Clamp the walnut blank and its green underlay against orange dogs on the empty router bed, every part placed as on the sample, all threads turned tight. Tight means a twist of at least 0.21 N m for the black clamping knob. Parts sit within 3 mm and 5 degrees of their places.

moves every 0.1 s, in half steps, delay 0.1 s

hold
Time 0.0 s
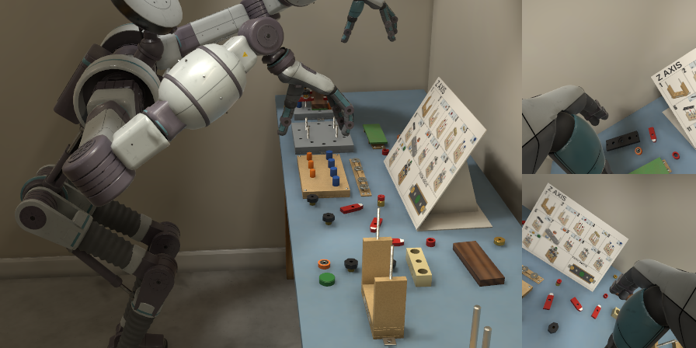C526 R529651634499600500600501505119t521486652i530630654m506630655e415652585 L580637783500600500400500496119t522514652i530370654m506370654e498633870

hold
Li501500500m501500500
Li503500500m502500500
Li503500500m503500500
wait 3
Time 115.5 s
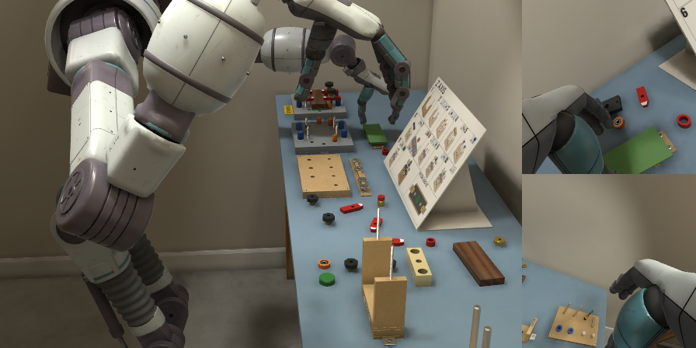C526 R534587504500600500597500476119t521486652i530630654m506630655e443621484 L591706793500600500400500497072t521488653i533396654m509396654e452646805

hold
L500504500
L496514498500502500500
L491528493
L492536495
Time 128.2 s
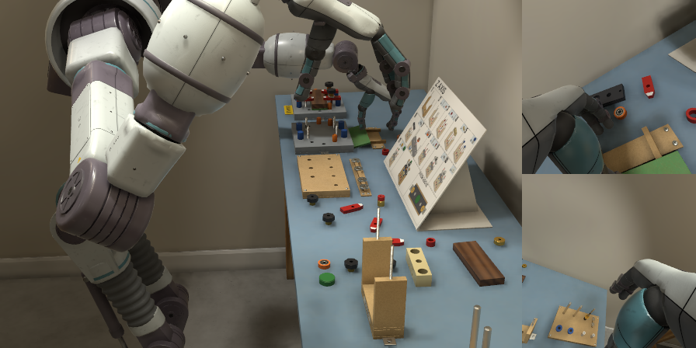C526 R534587504500600500597500476119t521486652i530630654m506630655e443621484 L591712796495600499401495487072t521488653i533396654m509396654e454649802

L502506504500496502500
L502504504
L502504504502498502500
L500506504502498502500
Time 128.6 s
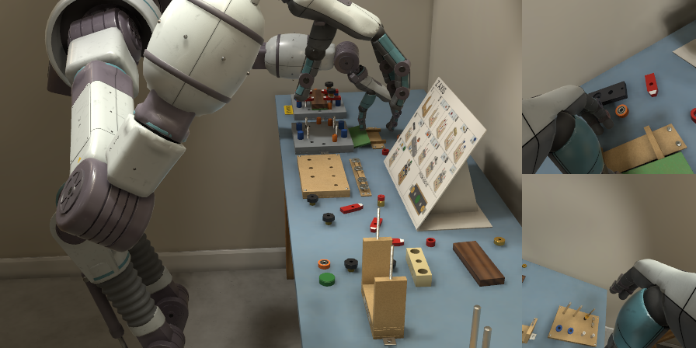C526 R534587504500600500597500476119t521486652i530630654m506630655e443621484 L592713797494600499401494485072t521488653i533396654m509396654e455650802

L500506502
L500506500
hold
L500500500
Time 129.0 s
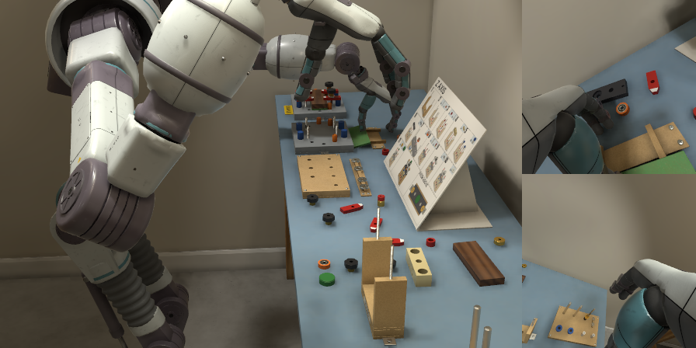C526 R534587504500600500597500476119t521486652i530630654m506630655e443621484 L592715797493600499402493484072t521488653i533396654m509396654e456650801

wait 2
L500502500
L498506500
L498510500
L498510500
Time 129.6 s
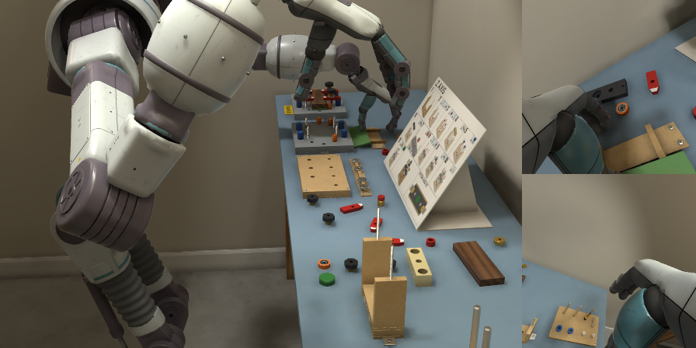C526 R534587504500600500597500476119t521486652i530630654m506630655e443621484 L591715798493600499402493484072t521488653i533396654m509396654e455651801

L500508500
hold
hold
L502506500t501500500
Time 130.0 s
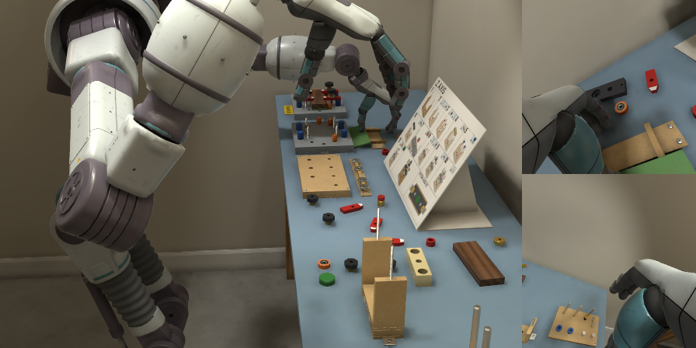C526 R534587504500600500597500476119t521486652i530630654m506630655e443621484 L591716797493600499402493484073t521488653i533396654m509396654e456651801

L504504500
L506504501
L508504501
L510504501
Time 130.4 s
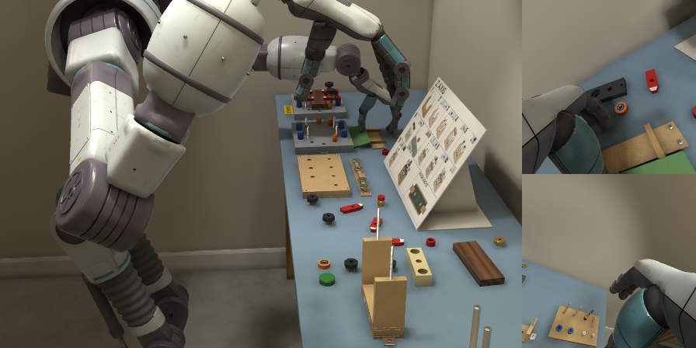C526 R534587504500600500597500476119t521486652i530630654m506630655e443621484 L592716797493600499402492484075t521491653i533396654m509396654e457651801

L510502501t502496500
L510502499
L510504499t502493500
hold
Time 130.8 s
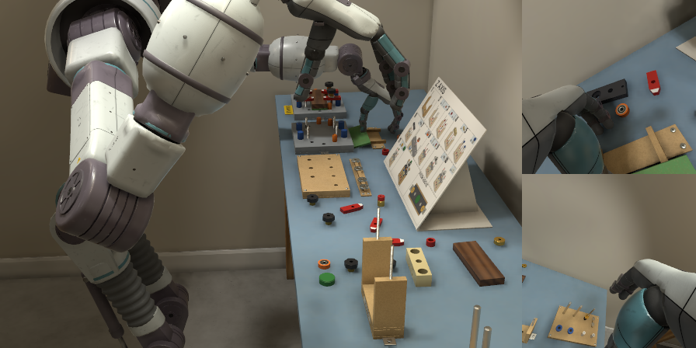C526 R534587504500600500597500476119t521486652i530630654m506630655e443621484 L594716798492600499402492484077t521492653i533396654m509396654e458651800

Lt502492500
Lt502491500
Lt502490500
hold
L506506501t502489500
hold
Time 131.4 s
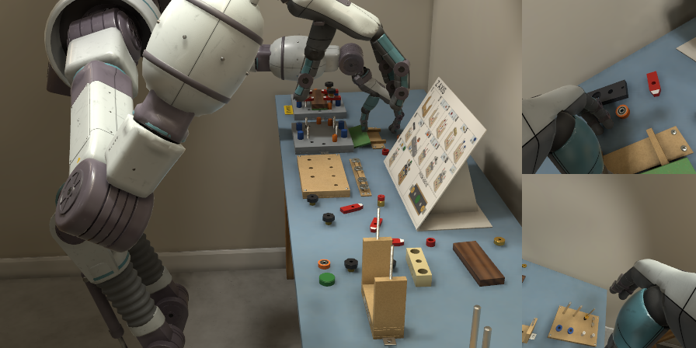C526 R534587504500600500597500476119t521486652i530630654m506630655e443621484 L594715798492600499402492484075t521491653i533396654m509396654e459651800

L508506501t501489501
L508508501t501489501
L510508499
L510508499t501488500
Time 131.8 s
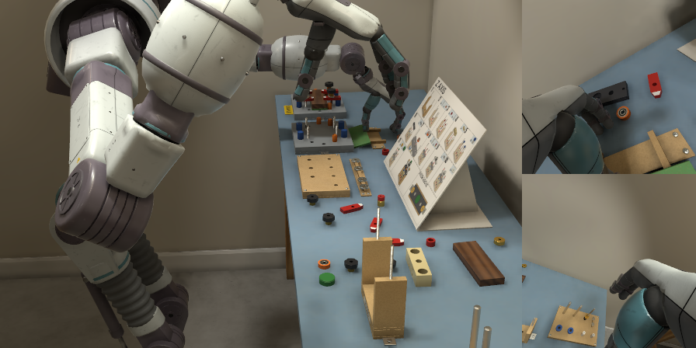C526 R534587504500600500597500476119t521486652i530630654m506630655e443621484 L595715798492600499402492484075t521491654i533396654m509396654e460651799

L510508501
L508508501t502487500
L506508501
hold
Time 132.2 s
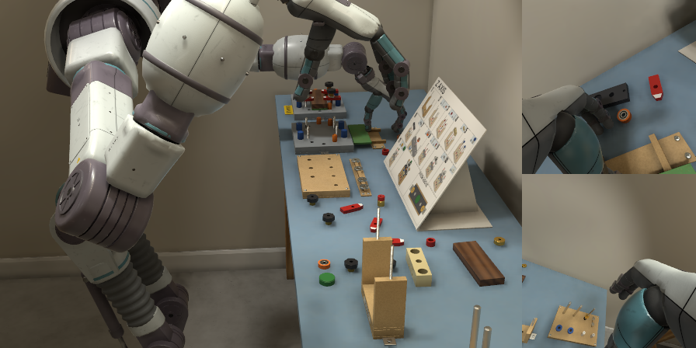C526 R534587504500600500597500476119t521486652i530630654m506630655e443621484 L596714797492600499402492484068t522484654i533396654m509396654e461651798

Lt501496499
Lt499506499
Lt499509500
hold
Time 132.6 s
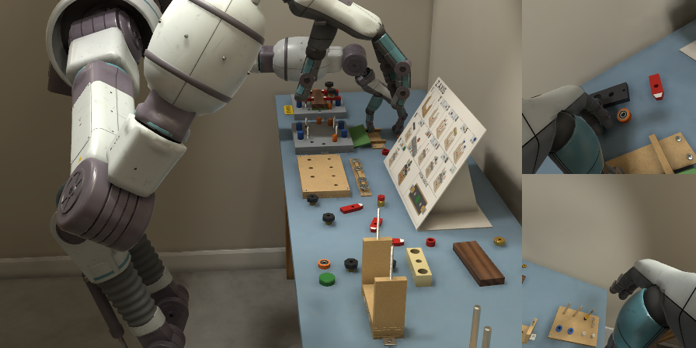C526 R534587504500600500597500476119t521486652i530630654m506630655e443621484 L597716798493600499402493484068t522484653i533396654m509396654e460652798

L500496500t500504500
L500482500t500502500
L500466500
L498458500500508500500
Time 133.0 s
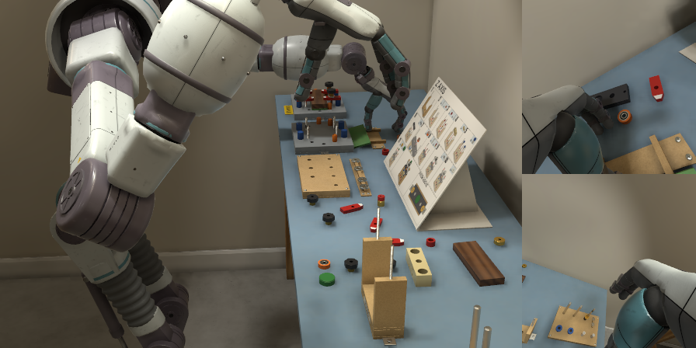C526 R534587504500600500597500476119t521486652i530630654m506630655e443621484 L597712798493600499402493484072t521488653i533396654m509396654e460651799

L492466499498518500500
L486478497498532500500
L480486494498544498500
L476490494498554498500
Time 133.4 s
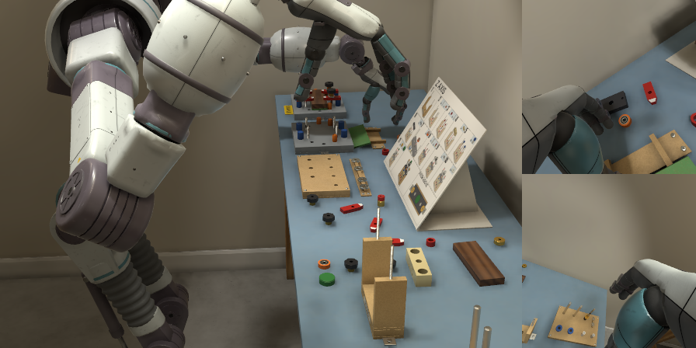C526 R534587504500600500597500476119t521486652i530630654m506630655e443621484 L594707797494600500400494505073t521488653i533396654m509396654e458647803

L473492493498562498500
L471492493498566498500
L471494491496566498500
L473496491496566500500
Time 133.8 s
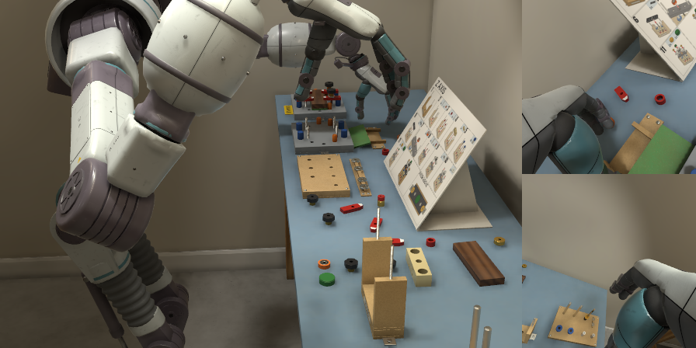C526 R534587504500600500597500476119t521486652i530630654m506630655e443621484 L588705795497600503412496548073t521488653i533396654m509396654e457644804

L473498491496566500500
L473500491496566500500
L473502491496566500500
L473500493496566500500
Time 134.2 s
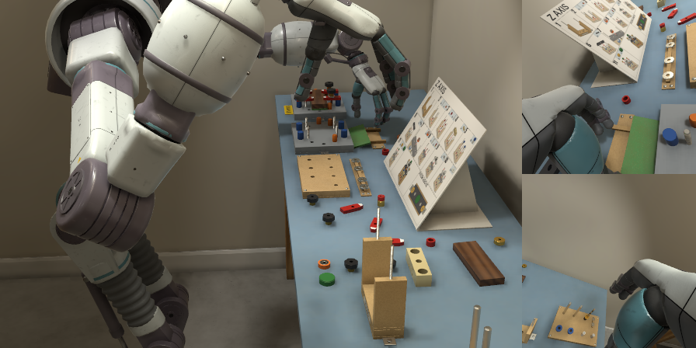C526 R534587504500600500597500476119t521486652i530630654m506630655e443621484 L583704794500600502443498582073t521488653i533396654m509396654e461645802

L473502493498566502500
L475506492498562502500
L477508492498556502500
L482508494498544504500
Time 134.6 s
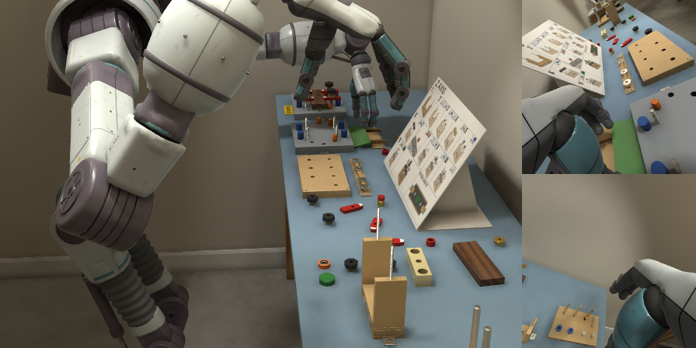C526 R534587504500600500597500476119t521486652i530630654m506630655e443621484 L578705792502600500483500599073t521488653i533396654m509396654e469645799

L486508497498530504500
L494504499500514502500
hold
hold
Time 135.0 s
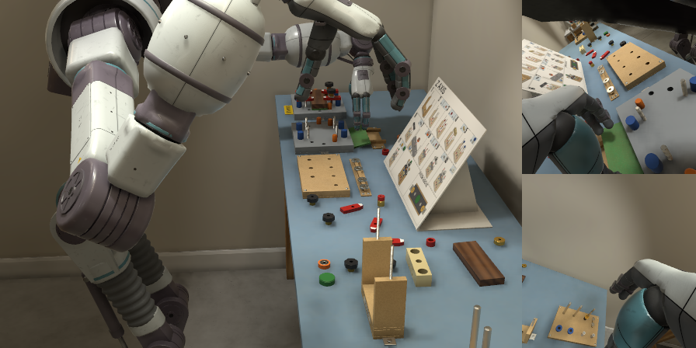C526 R534587504500600500597500476119t521486652i530630654m506630655e443621484 L576706792501600500497500600073t521488653i533396654m509396654e472645798

Li500499500
Lt500508501i500489499m500495500
Lt498526497i499473493m499479496
Lt498542488i497462486m498466490
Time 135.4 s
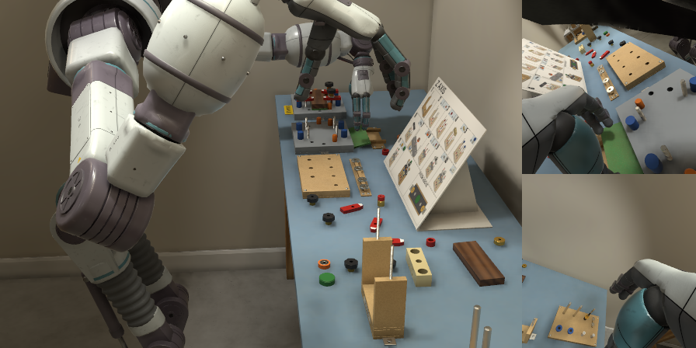C526 R534587504500600500597500476119t521486652i530630654m506630655e443621484 L576706792500600500497500600094t521499654i533383653m509388653e472645798

Lt502544479i497459479m497459483
Lt499529482m497466482
Lt500513487i499485490
Lt500504494m499491494
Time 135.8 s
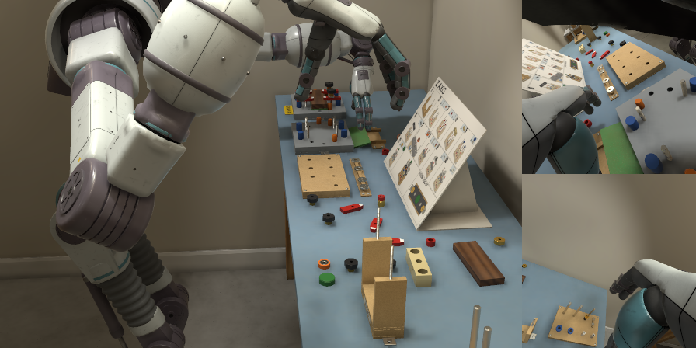C526 R534587504500600500597500476119t521486652i530630654m506630655e443621484 L576706792500600500496500600119t520543633i530342632m506343634e472645798

hold
L500502500t501498500i500503502m500502502
L502508500500502500500t500495504i500506506m500505505
L502518500t500495504m500505505
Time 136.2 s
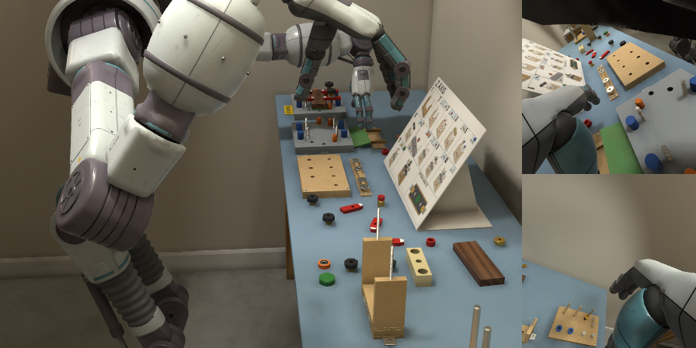C526 R534587504500600500597500476119t521486652i530630654m506630655e443621484 L576707792500600500497500600119t521542632i530343633m505343635e472645797

L502534500500502500500t500496505i500505504m500505504
L500544500t500499501i500502501m500501501
L500542500t500497502i500504502m500502501
L500536500t500499502i500500501m500501501
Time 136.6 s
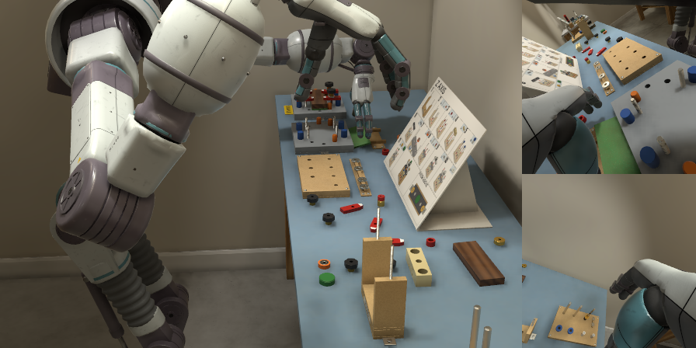C526 R534587504500600500597500476119t521486652i530630654m506630655e443621484 L576715792500600500498500600119t521538635i530348637m506346638e474647795

L500530500t500497501i500501500m500501500
L500524500t500500501i500499500m500500501
L500514500
Lt500502500
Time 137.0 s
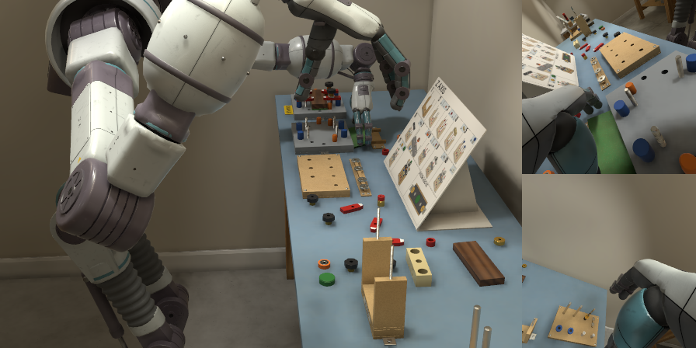C526 R534587504500600500597500476119t521486652i530630654m506630655e443621484 L576720792500600500498500600119t521537637i530348638m506347639e475649793

Lt500501500
L500500500
Lm500500499
hold
L500502500t500497502i500503502m500503502
L498506502501500492500t500494504i500506505m500505504e483498510
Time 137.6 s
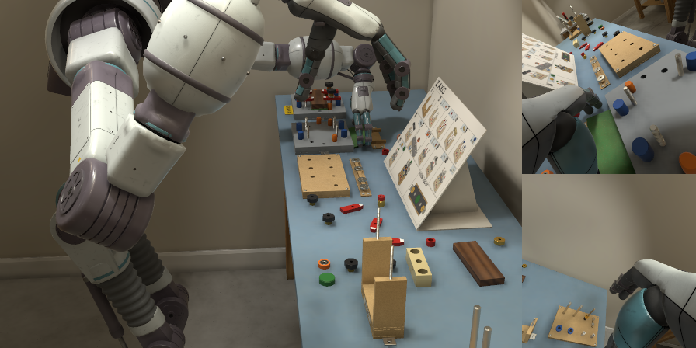C526 R534587504500600500597500476119t521486652i530630654m506630655e443621484 L576720792500600500498500600119t521537638i530348638m506347639e475649793

L498510502499500486500m500505504e470502517
Li500506504m500505504
L498504500t500501500i500506505m500504504
L500500500500500498500t500504497i500501500m500505503
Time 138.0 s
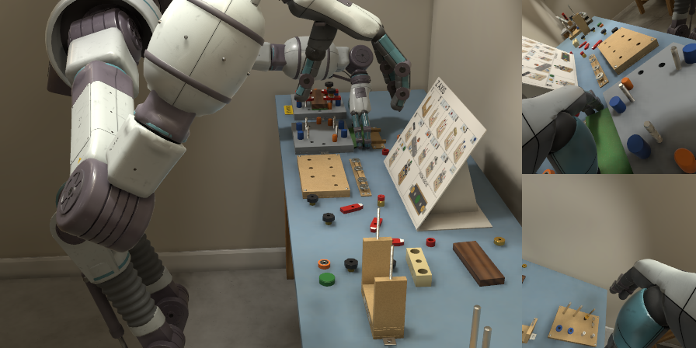C526 R534587504500600500597500476119t521486652i530630654m506630655e443621484 L576721792506600500498500600119t521533641i530354643m506353644e471649795

L500502500t500500499i500501500m500499499
Lt500495503i500502500m500499498
Lt500490505i500507503m500502500
Lt500495503i500504502m500502501
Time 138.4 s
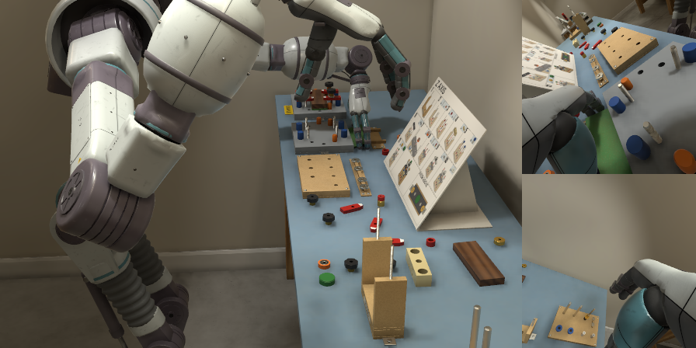C526 R534587504500600500597500476119t521486652i530630654m506630655e443621484 L576721792507600500498500600119t521534640i530356644m506354644e470649796

Lt500497501
Li500505502
Lt499498501i500506503m500503501
Lt499497501i500507503
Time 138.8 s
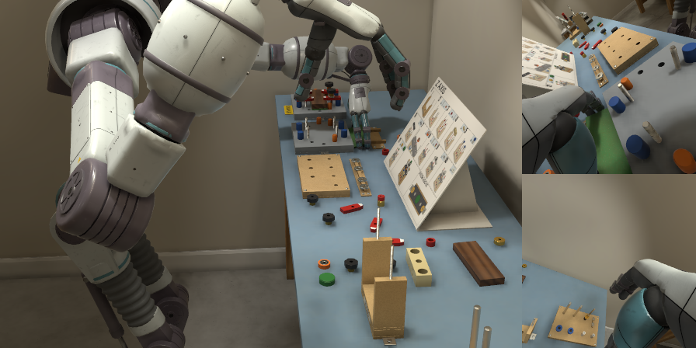C526 R534587504500600500597500476119t521486652i530630654m506630655e443621484 L576721792507600500498500600119t522531642i530355644m506354644e470649796

L500500500
L500496500t499497502i500508504m500504501
L502490500500500504500
L506486501499500510500
L514486499501500514500
L522488498500500518500
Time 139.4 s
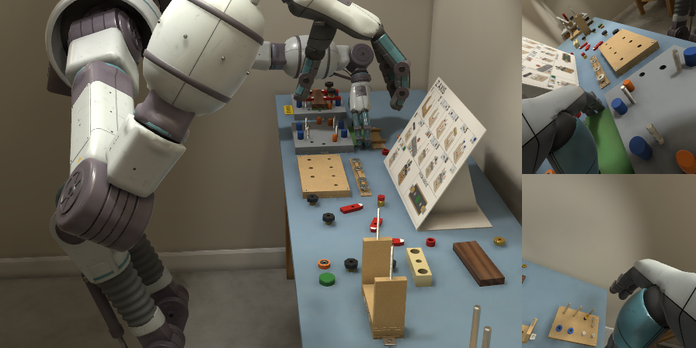C526 R534587504500600500597500476119t521486652i530630654m506630655e443621484 L577719792503600500498500600119t522531642i530357646m506356645e475648794

L532490499500500522500t500494502m500503502
L540494502500500524500t500497501m500501502
L542498500500500522500t499496501i500501501m500502502
L540502500500502518500t498496502i500503502m500503502
